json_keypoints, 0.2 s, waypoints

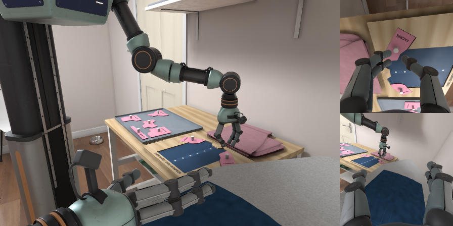R 428 -309 254, 42 90 -7, 87 -39 29, 126, tips 0 -75 146, 12 74 147, -12 74 147. L 526 220 88, 2 5 -100, -78 -62 -4, 20, tips 0 19 145, 12 -18 147, -12 -18 146. Base. Camera 516 -601 457, -24 92 -30, 97 25 -1
{"right": {"points": [377.1, -417.8, 262.7, 364.0, -281.0, 233.1, 491.8, -337.7, 275.6], "thumb": [0.0, -74.9, 145.6], "index": [11.5, 73.6, 146.7], "middle": [-11.5, 73.6, 146.7]}, "left": {"points": [524.4, 214.5, 207.4, 510.6, 207.7, 86.7, 542.1, 232.7, 88.4], "thumb": [0.0, 19.2, 145.5], "index": [11.5, -18.1, 147.0], "middle": [-11.5, -18.1, 146.5]}, "base": [0.0, 0.0, 0.000]}

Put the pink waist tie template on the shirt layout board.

{"right": {"points": [378.0, -417.1, 262.5, 364.9, -280.5, 232.7, 492.7, -337.0, 275.4]}, "left": {"points": [525.4, 215.1, 206.7, 511.5, 208.3, 86.0, 543.1, 233.4, 87.7], "index": [11.5, -18.0, 147.1], "middle": [-11.5, -17.6, 146.5]}, "base": [-4.9, -1.9, 0.000]}
